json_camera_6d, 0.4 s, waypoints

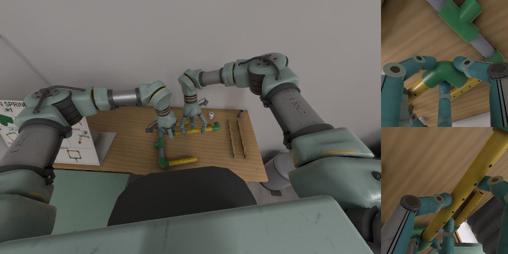R 14 6 658, 8 83 56, 10 55 -83, 56, tips 0 3 140, 42 31 147, -41 33 146. L -107 29 638, 3 61 79, -99 -9 11, 28, tips 0 22 145, 18 -10 146, -19 -11 146. Base. Head -7 53. Camera 603, 0 -60 -80
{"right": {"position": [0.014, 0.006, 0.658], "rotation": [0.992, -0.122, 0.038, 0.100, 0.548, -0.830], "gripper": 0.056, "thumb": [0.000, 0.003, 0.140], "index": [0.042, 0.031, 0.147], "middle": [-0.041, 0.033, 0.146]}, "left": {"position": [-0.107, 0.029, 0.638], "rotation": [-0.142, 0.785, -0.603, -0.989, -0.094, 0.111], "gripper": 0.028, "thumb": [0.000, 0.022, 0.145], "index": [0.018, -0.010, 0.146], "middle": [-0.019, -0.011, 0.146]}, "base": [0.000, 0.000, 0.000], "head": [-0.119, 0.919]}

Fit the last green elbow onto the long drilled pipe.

{"right": {"position": [0.011, 0.006, 0.658], "rotation": [0.992, -0.120, 0.040, 0.100, 0.548, -0.830], "gripper": 0.042, "thumb": [0.000, 0.026, 0.120], "index": [0.036, 0.008, 0.144], "middle": [-0.036, 0.010, 0.143]}, "left": {"position": [-0.097, 0.028, 0.638], "rotation": [-0.146, 0.785, -0.602, -0.989, -0.095, 0.116], "gripper": 0.012, "thumb": [-0.001, 0.011, 0.140], "index": [0.000, -0.006, 0.138], "middle": [0.004, -0.001, 0.134]}, "base": [0.000, 0.000, 0.000], "head": [-0.121, 0.919]}
